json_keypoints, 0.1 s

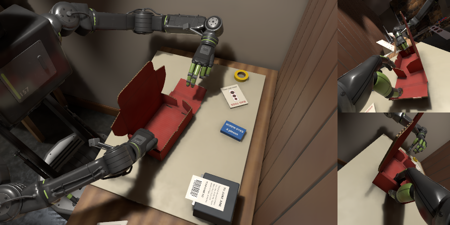R 463 64 48, -4 16 -99, -10 98 17, 4, tips 16 40 124, 23 59 124, 7 58 123, -10 45 57, -22 42 51. L 474 375 105, 2 -51 -86, -27 82 -50, 63, tips 15 -8 124, 23 -87 125, 6 -86 125, -10 -40 66, -21 -39 60. Base. Camera 809 -256 895, -34 47 -81, 84 54 -3
{"right": {"points": [467.9, 44.6, 166.2, 464.3, 52.7, 45.9, 461.9, 76.0, 49.9], "thumb": [16.3, 39.8, 123.8], "index": [22.8, 59.3, 124.1], "middle": [6.7, 57.8, 123.5], "ring": [-10.5, 44.5, 56.7], "little": [-22.0, 41.8, 50.8]}, "left": {"points": [471.5, 436.8, 207.6, 462.9, 409.3, 83.8, 485.6, 340.8, 125.5], "thumb": [15.0, -8.1, 124.3], "index": [23.3, -87.0, 125.5], "middle": [6.0, -86.0, 125.0], "ring": [-9.9, -39.9, 66.5], "little": [-21.4, -39.2, 59.9]}, "base": [0.0, 0.0, 0.000]}

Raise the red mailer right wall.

{"right": {"points": [468.9, 44.8, 154.2, 462.6, 54.3, 34.3, 460.7, 74.0, 37.6], "thumb": [19.4, 68.3, 109.9], "index": [21.4, 48.7, 120.3], "middle": [5.4, 48.3, 118.9], "ring": [-10.3, 43.0, 56.5], "little": [-21.6, 41.9, 50.9]}, "left": {"points": [462.0, 445.7, 202.2, 461.4, 416.5, 79.9, 486.8, 356.7, 116.9], "thumb": [15.0, -12.7, 124.3], "index": [23.3, -84.9, 125.4], "middle": [6.1, -84.6, 125.0], "ring": [-9.9, -39.9, 65.5], "little": [-21.3, -39.0, 59.5]}, "base": [0.0, -0.1, 0.000]}
